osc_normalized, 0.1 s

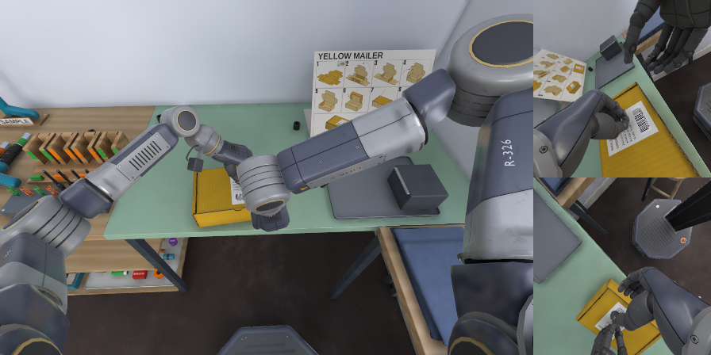R 430 -32 914, 82 6 -56, -54 -20 -81, 39, tips 15 20 124, 21 73 125, 4 74 125, -12 74 122, -28 76 109. L 521 47 861, -6 -2 -100, -11 99 -2, 0, tips 15 -46 123, 21 -54 125, 4 -49 124, -13 -51 121, -28 -53 109. Base. Camera 109 -3 1400, 62 -3 -78, -4 -100 0

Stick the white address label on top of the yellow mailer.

[-0.011, -0.102, 0.050, 0.000, 0.000, 0.000, 0.20, 0.000, 0.000, 0.000, 0.000, 0.000, 0.000, 0.000, 0.000, 0.000, 0.000, 0.000, 0.000, 0.000, 0.000, 0.000, -0.001, 0.001, -0.026, 0.000, 0.000, 0.000, 1.00, 0.000, 0.000, 0.000, 0.000, 0.000, 0.000, 0.000, 0.000, 0.000, 0.000, 0.000, 0.000, 0.000, 0.000, 0.000, 0.000, 0.000, 0.000]
